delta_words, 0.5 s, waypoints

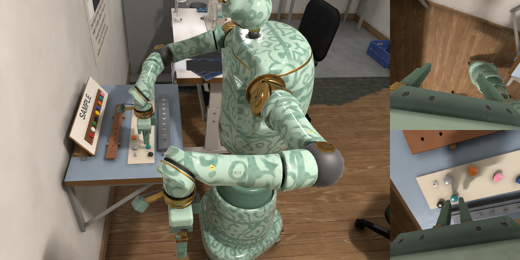R -160 809 912, 1 100 1, -8 -1 100, 18. L -15 656 421, 0 100 0, -12 0 99, 110. Base. Camera 1712, 2 64 77, 100 -3 0

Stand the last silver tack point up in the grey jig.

R left 43 down 6 near 45 tipaway 0 L right 0 tipaway 0 B500500500
